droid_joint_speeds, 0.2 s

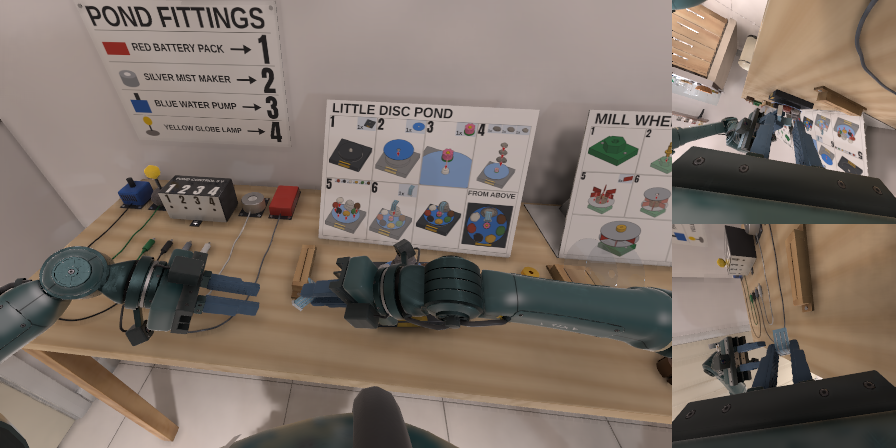R joints 66 36 -88 122 -130 31 98, 374 75 86, 21 84 -50, 8 -52 -85, 17. L joints -10 58 0 128 107 -55 -48, 351 170 94, 23 -87 -44, 95 30 -10, 26. Torso joints 331. Base. Camera 113 10 467, 75 9 -66, 12 -99 0

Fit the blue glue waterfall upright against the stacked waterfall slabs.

[0.39, 0.02, 0.00, 0.16, 0.18, 0.31, 0.15, 1.00, -0.47, 0.12, 0.79, -0.20, 0.54, -0.36, -0.37, 0.64, -0.002, 0.000, 0.000, 0.00]
